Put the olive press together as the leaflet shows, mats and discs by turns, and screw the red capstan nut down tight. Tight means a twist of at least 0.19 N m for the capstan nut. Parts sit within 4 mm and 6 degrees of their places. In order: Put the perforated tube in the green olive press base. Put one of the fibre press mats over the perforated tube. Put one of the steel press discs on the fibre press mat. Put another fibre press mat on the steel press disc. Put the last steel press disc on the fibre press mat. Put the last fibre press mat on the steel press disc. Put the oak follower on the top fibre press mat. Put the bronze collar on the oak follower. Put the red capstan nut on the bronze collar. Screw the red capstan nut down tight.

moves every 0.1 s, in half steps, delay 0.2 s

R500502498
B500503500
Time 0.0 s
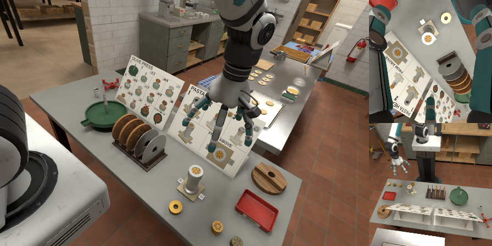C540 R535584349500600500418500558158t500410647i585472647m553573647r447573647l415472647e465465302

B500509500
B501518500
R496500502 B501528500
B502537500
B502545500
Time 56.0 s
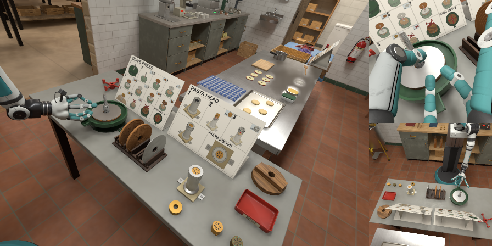C540 R408647432575531559501588453034t500476647i608465634m515520646r485521646l390465632e347533372

R577490438449456488500
R575492442451456484500
R573496448453456482500l496498496
R572498452454456478500
R570500454456456476500l498499498
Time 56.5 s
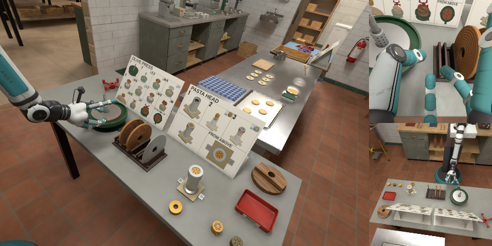C540 R427645417555553564534556424033t500476647i608465633m515519646r485520647l389465631e367517353

R568502459456456476500
R561508467458460476500
R554512478464464477500
R539514487471472482500
R527510492481482488500
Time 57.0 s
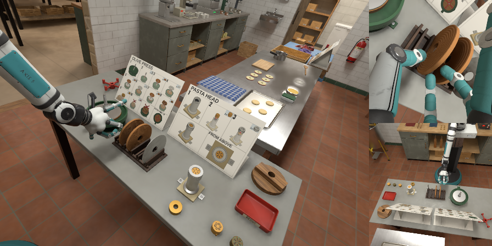C540 R445647406544568559571514431033t500476647i608465633m515519646r485520647l387463629e377515341

R512506495491490493500
R504502498496496498500
hold
R498498500
hold
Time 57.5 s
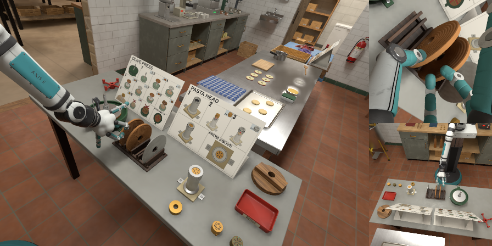C540 R450649405542572555580499440033t500476647i608465633m515519646r486520647l387463629e380517339

hold
hold
R498502500
R496502500
hold
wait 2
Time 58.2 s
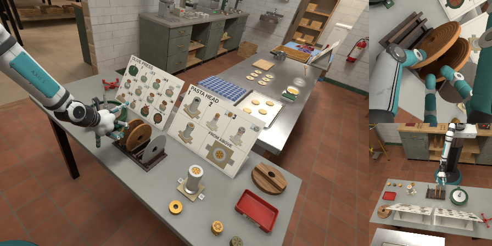C540 R450649405542572555580500439033t500476647i608465633m515519646r486520647l387463629e379517340

R504506504t500504500m498498501r502497500
R509514511t500505500m497497501r503496500
R513524517t500505500m497496500r503496500
R516530521t500505500m496495500r503496500
R514526519t500505500m496495500r503496500
R509520513t500505500m497495500r504495500
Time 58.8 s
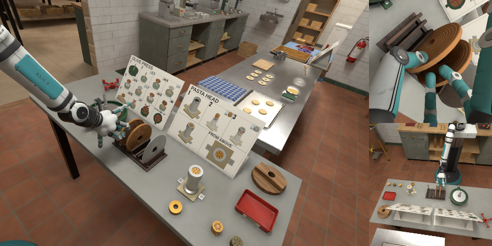C540 R451652408542572555580500440025t500480647i608465633m512517647r488517647l387463629e380521341

R504510504t500505500m496495500r504495500
Rt500505499m496495499r504495499
Rt500501499m499498499
R500500498t500508495i504499497m496494495r504494495l502501502
Rt500515491i501500499m492489492r507489492l505501504
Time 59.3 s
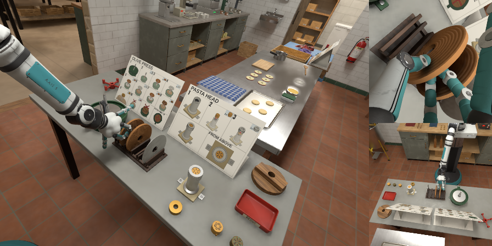C540 R454656411542572555580500440011t500487647i608465633m508511648r492511648l387463629e381527342

Rt500520487i497501503m490485489r510486489l507502506
Ri494502505l506502505
Rt500518488i494502505r509486490l506502505
R498498498i494502505l506502505
R498488498i494502504l506502504
